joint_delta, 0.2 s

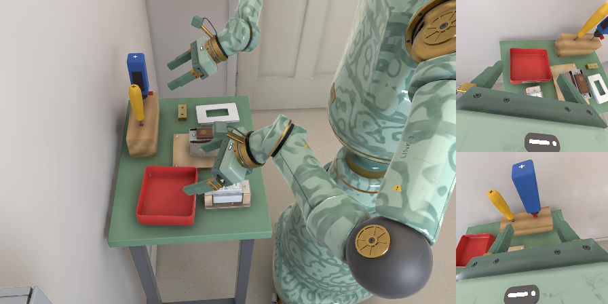R joints 78 27 -109 103 22 -72 -60, 557 -58 168, 83 21 -51, 24 -97 -2, 80. L joints 47 66 -82 132 20 -70 -79, 434 239 157, 76 -12 -64, -14 -99 2, 110. Torso joints 400. Base. Camera 323 740 769, 7 -67 -74, -99 -12 2

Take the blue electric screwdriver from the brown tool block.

R494470500429491541492500 B500500500
